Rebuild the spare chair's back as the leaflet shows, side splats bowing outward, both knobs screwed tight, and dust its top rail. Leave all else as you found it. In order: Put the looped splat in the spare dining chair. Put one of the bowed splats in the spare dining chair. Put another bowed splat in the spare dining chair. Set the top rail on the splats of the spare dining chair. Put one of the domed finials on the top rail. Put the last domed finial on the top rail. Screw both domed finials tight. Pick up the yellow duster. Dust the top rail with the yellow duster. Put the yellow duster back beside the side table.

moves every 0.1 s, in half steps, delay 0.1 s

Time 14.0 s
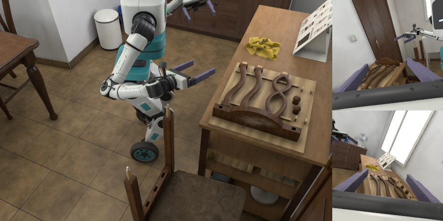C547 R535706509578507562562475426128e427735506 L542707618522507403404517479128e475752705

hold
R502502500498500502500 L500504502504500502500
R504502500495498506500 L501512506508502505500
R512504503489496511500 L503524510515506508500
R519508506482496516500 L506538515523508513500
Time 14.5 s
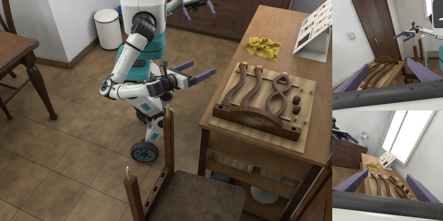C547 R535706510577511563563474427128e428734504 L542709618521512403403515481128e476751707

R523510509480494520500 L508548519529508515500
R527510511477492522500 L506554521530508517500
R535510512476492521500 L504558523532508520500
R541512515476490521500 L504562523530508521500
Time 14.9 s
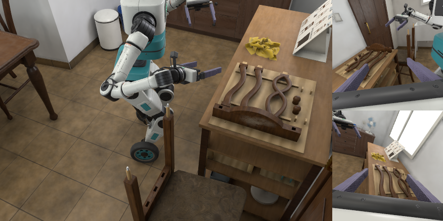C547 R541708512570533563571473435128e431724493 L543720623512534407401506490128e484745715

R552510520478488520500 L504568523528506523500
R566510525480486516500 L504576523527506525500
R571508530485486508500 L502586522525506527500e522490502
R567504530492490501500 L499594524523506529500e515498496
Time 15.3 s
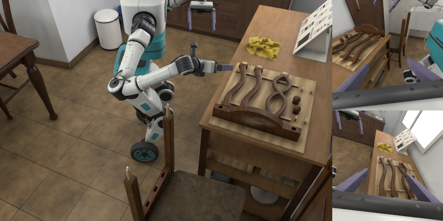C547 R554710517557552563581474448128e445709479 L544736628498554416401489495128e491739720

R550502522498492498500 L495600526519504528500e502502496
R531500513 L493604527515500528500e492506497
R517500508 L489604531513498526500e482508498
R506500503500500498500 L488602535510496523500
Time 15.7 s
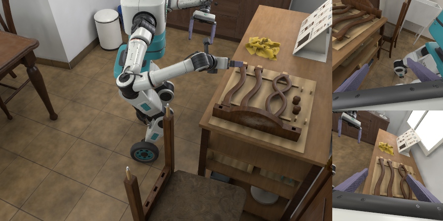C547 R564711521554554565584473453128e456698473 L543759633483562424406467494128e492739719

L486600537506492523500
L481598540504488521500
L479596542504486519500
L477592546502484516500
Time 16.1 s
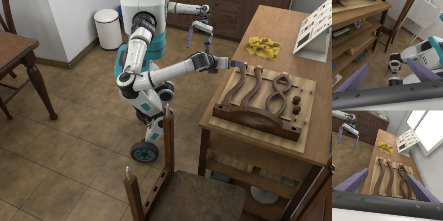C547 R564711521554553565584473453128e456698473 L539781642477562425413452487128e485741719

L474590550502480514500
L474588551500476514500e449506502
L472584553500474514500e448506498
L470582555501470512500
